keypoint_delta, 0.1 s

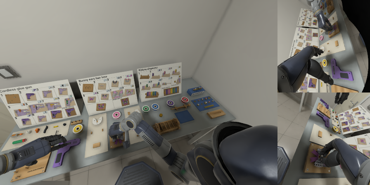R -138 634 206, 0 100 0, -100 0 4, 3, tips 15 37 124, 24 54 125, 6 56 125, -9 40 63, -21 39 57. L -413 509 95, -23 95 21, -75 -4 -66, 96, tips 15 12 123, 21 -106 124, 4 -106 125, -13 -107 122, -28 -104 102. Base. Camera 688, 0 73 69, 100 0 0

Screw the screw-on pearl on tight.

R500500500495500497505500502t503520492i497489495m499489495r500500498l500500498 L500500500t500500500 B500500500
